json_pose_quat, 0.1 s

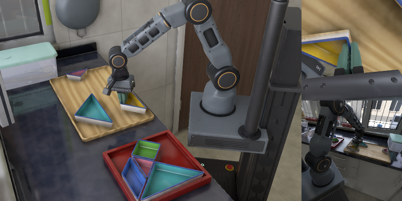R 454 124 52, -8 1 -100, 98 -15 -8, 3. Base. Camera 199 1226 827, 11 -81 -57, -99 -13 1
{"arm": {"position": [0.454, 0.124, 0.052], "rotation": [0.031, -0.759, -0.650, 0.028], "gripper": 0.003}, "base": [0.000, 0.000, 0.000]}

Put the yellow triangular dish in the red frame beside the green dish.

{"arm": {"position": [0.453, 0.129, 0.079], "rotation": [0.031, -0.762, -0.646, 0.028], "gripper": 0.000}}
